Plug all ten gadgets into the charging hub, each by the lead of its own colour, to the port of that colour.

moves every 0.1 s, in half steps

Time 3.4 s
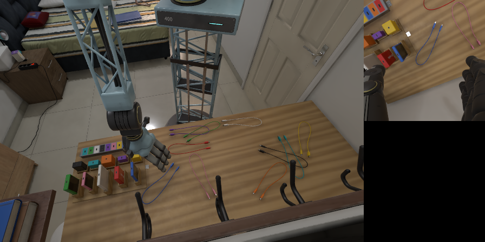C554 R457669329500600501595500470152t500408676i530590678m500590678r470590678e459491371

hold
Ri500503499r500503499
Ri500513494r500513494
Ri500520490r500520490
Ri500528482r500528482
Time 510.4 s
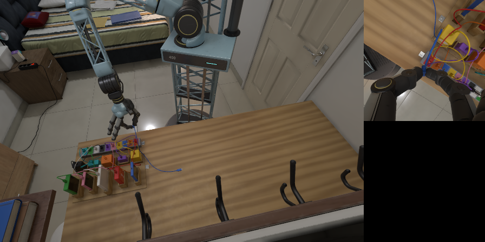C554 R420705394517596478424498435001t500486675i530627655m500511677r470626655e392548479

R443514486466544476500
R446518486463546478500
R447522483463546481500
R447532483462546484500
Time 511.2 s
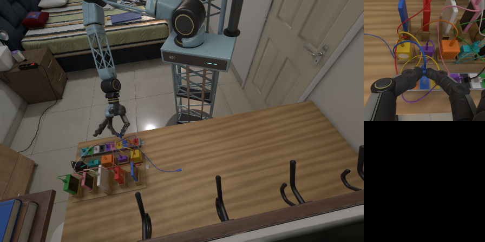C554 R401717386509568427401501489001t500486675i530627655m500511677r470626655e388577507

R492540499e490534480
R497526500498502501500e494522489
Re498510494
hold
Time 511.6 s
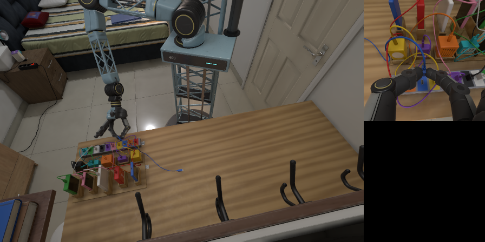C554 R400722386506566425400501492001t500486675i530627655m500511677r470626655e387582505

hold
hold
hold
hold
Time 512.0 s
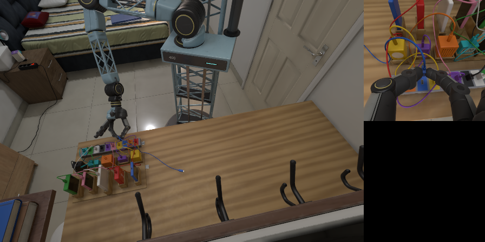C554 R400722386506566425400501492001t500486675i530627655m500511677r470626655e387582505

hold
hold
hold
R501522504500498503500
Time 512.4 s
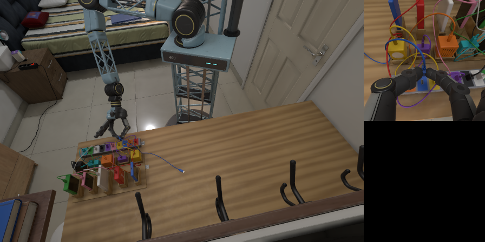C554 R400722386506566425400501492001t500486675i530627655m500511677r470626655e387582505

R501544507498496507500
R501554507498494507500
R502552509499494506500e496544498
R502538506499496506500e498536501
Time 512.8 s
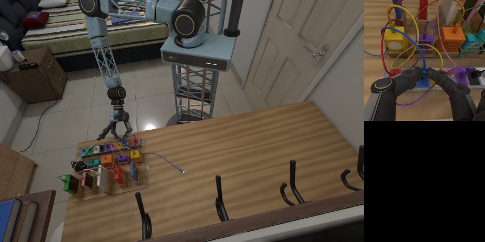C554 R400733388506565424401496488001t500486675i530627655m500511677r470626655e386591504

R501524502
R500516500
R498510501
R498510501
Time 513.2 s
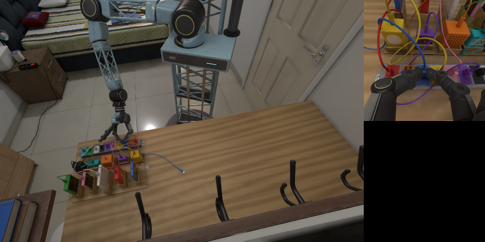C554 R400737388506565424401495488001t500486675i530627655m500511677r470626655e386595503

R500510500
hold
hold
hold
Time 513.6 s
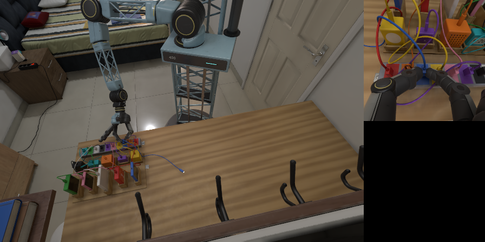C554 R400738388506565424401494488001t500486675i530627655m500511677r470626655e386596503

R500508497
R500514497
R500518497
R500520497
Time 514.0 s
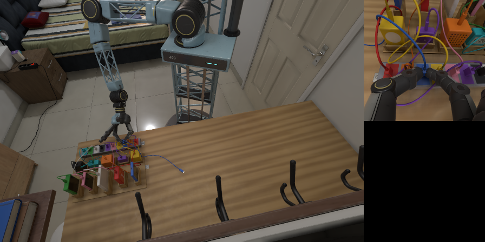C554 R400739388506565424401494488001t500486674i530627655m500511677r470626655e386597503

R499520496
hold
hold
R500506497t500523489m500464479
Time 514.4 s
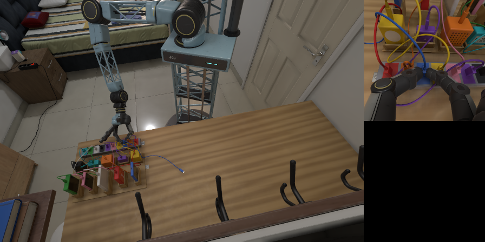C554 R400740388506565424401494488001t500486674i530627655m500511677r470626655e386598503

R500500500t500508497m500487495
R500498500502500499500t500499500m500499500
R500498503m500500499e501498507
R499492508m500500499e504494515
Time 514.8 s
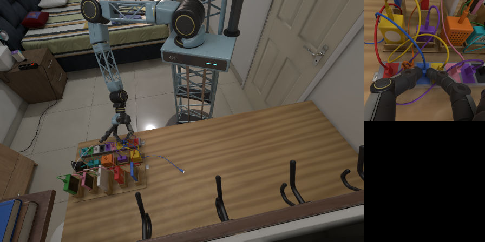C554 R400739388506565425401495488005t500484675i530627655m500513678r470626655e386597503

R499484516m500499499e506486521
R500472523e509474531
R501460527
R498452524t500499501i500499501m500502501r500499501
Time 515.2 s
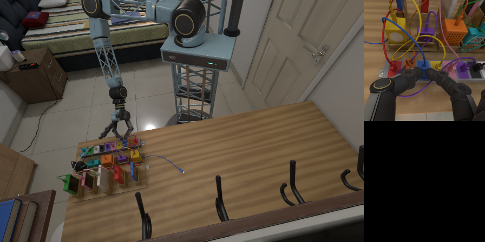C554 R400733393506565425401495488004t500484674i530627655m500512677r470626655e387591508

R501450517
R500448513m500503501
R501450512t500499501i500499501e508442504
R502468506r500500501e504460495
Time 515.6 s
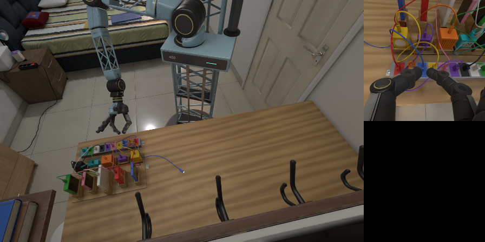C554 R400722396506566425401495488008t500483675i530626656m500514678r470625656e389579511

hold
hold
hold
R500500500t500499500m500501500
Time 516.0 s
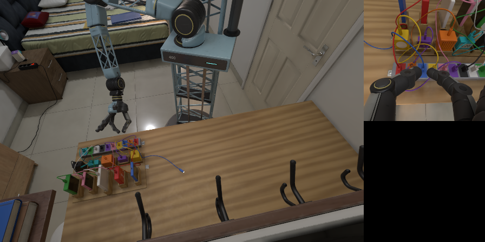C554 R400721396506565425401495488009t500483676i530625657m500515678r470625657e389578510

Rt500489504m500511503
Rt500470507m500535507
Rt500441505m500559504
Rt500433497m500563497
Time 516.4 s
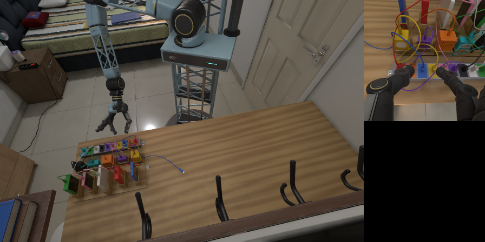C554 R400721396506565425401495488064t500458683i530625657m500545685r470625657e389578510

Rt500449493m500545493
hold
Rt500487495
hold
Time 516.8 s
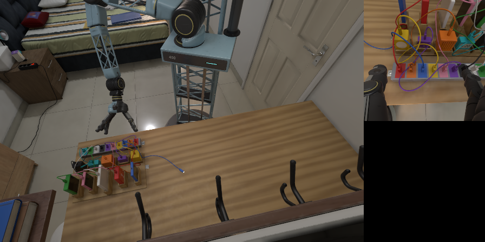C554 R400721396506565425401495488152t500409677i530625657m500589679r470625657e389578510

R502498499t500500499m500499500
R505482496501496502500t500505500m500496500
R509466493504490502500t500509500m500492500
R516458488507480502500t500510499m500490499e497422434
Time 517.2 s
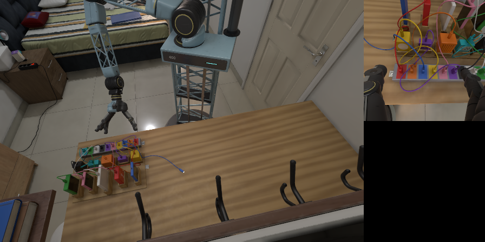C554 R401717396508566426401494484149t500412677i530625657m500585679r470625657e389573509

R522456483508472501500t500510499m500490499e496400390
R527456479511466501500t500509499m500490499e502396372
R533456477514458505500t500507500m500490500e512396369
R536454475515454506500t500506500m500489500e523404363
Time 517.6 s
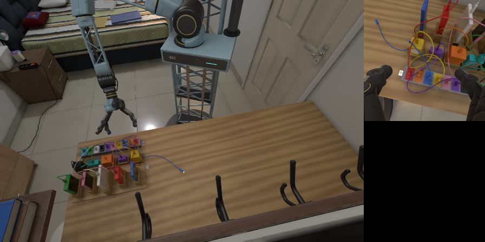C554 R406708392523572435408494460125t500423676i530625657m500572678r470625657e390552485

R543460467516450508500t500506500m500489500e529414361
R550468464517444509500t500507500m500489500e533428363
R553474464515442513500t500508500m500489500e536444373
R553480464514442515500t500508500m500488500e537454385
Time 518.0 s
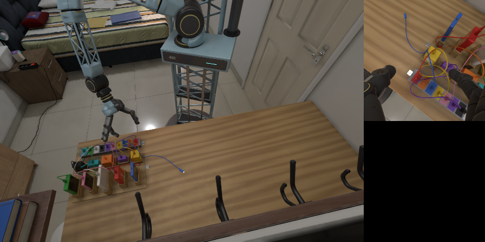C554 R417701386539581455431493428105t500430676i530625657m500559678r470625657e397537459

R554486466512442516500t500509500m500488500e538466395
R553490464512444516500t500509500m500488496e540472401
R551492465509444518500t500509500m500488491e547472400
R550494466506444518500t500509500m500488486e548474405
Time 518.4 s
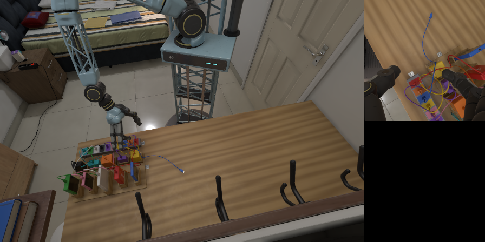C554 R428699379542588479468493405081t500440676i530625657m500544674r470625657e406530438

R550494469505446519500t500509500m500490486e553476408
R550496469502446519500t500509500m500490491
R551496468500444520500t500509496m500490496
R552498470499444521500t500510490m500490498
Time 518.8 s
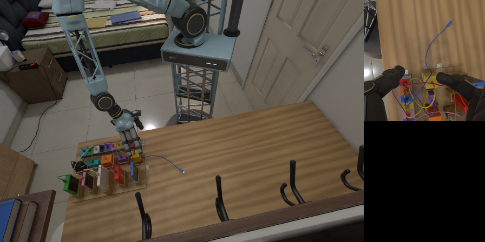C554 R438698373534594496510492401058t500450676i530625657m500531661r470625657e418525418

R552500470496444521500t500511486m500494499
R551500471493444518500t500511485m500494500
R549500472492444516500t500511489m500496500
R550502474491444517500t500509494m500497500
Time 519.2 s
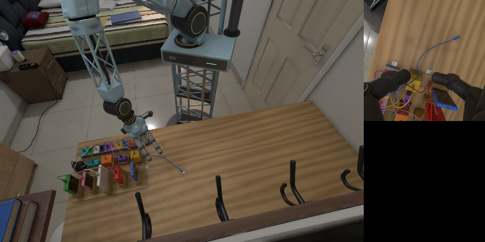C554 R449698367521598503552492415035t500464660i530625657m500523660r470625657e434521403

R550506474488444517500t500507499
R550508474487444515500t500506501
R550508474484446512500t500505501
R549510475483446511500t500502500m500499499
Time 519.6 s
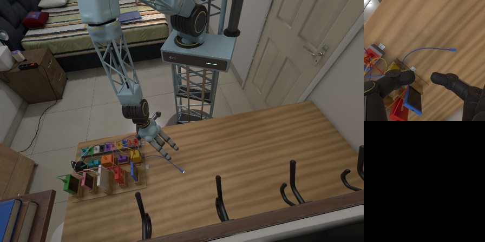C554 R460700361509600499583492445027t500472658i530625657m500522660r470625657e450519392

R549514475482444509500t500504498i500498502m500494497r500498502
R548518473481444507500t500502500i500499500m500501500r500499500
R546524475481446505500t500502500m500498500
R544528476481446502500t500502501i500501499m500503502r500501499
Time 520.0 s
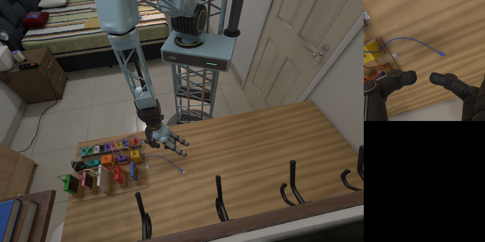C554 R470704355507599489599491485022t500474658i530622660m500520659r470621660e462520382

R543534477480444500500i500505496r500505496
R541540478479444499500i500505496r500505496
R537548479479446496500m500501500e498554461
R534554479481446495500e476564466
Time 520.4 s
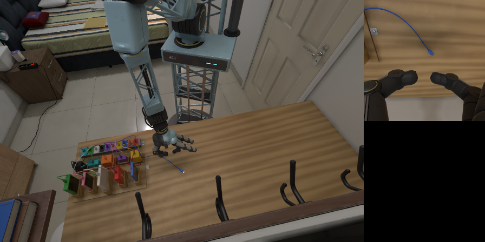C554 R480712350515596479595491528022t500476658i530625657m500521660r470625657e466530373

R530560480481446492500e460574471
R531566481484448489500e449582476
R527566482487454490500e445582484
R519560485488462491500e445576492
